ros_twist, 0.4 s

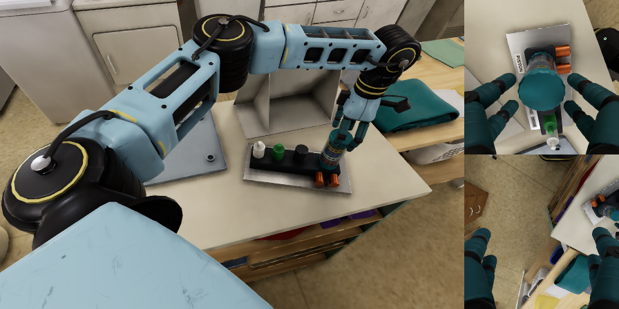R 541 -179 488, 0 0 -100, 0 100 0, 112, tips 19 -66 131, 19 66 131, -19 66 131, -19 -66 131. L 586 142 172, 0 0 -100, -88 -48 0, 57, tips 19 37 131, 19 -37 131, -19 -37 131, -19 36 131. Base. Head 46 52. Camera 108 54 596, 42 44 -79, 72 -69 0

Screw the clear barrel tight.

right_twist: {linear: {x: 0.000, y: -0.001, z: 0.000}, angular: {x: 0.00, y: 0.00, z: 0.00}}
right_gripper: {position: 0.112}
right_thumb: {thumb_x: 0.000, thumb_y: 0.000, thumb_z: 0.000}
right_index: {index_x: 0.000, index_y: 0.000, index_z: 0.000}
right_middle: {middle_x: 0.000, middle_y: 0.000, middle_z: 0.000}
right_ring: {ring_x: 0.000, ring_y: 0.000, ring_z: 0.000}
left_twist: {linear: {x: -0.109, y: 0.097, z: 0.113}, angular: {x: 0.00, y: 0.00, z: 0.00}}
left_gripper: {position: 0.057}
left_thumb: {thumb_x: 0.000, thumb_y: 0.000, thumb_z: 0.000}
left_index: {index_x: 0.000, index_y: 0.000, index_z: 0.000}
left_middle: {middle_x: 0.000, middle_y: 0.000, middle_z: 0.000}
left_ring: {ring_x: 0.000, ring_y: 0.000, ring_z: 0.000}
cmd_vel: {linear: {x: 0.000, y: 0.000}, angular: {z: 0.000}}
head: {pan: 0.00, tilt: 0.00}
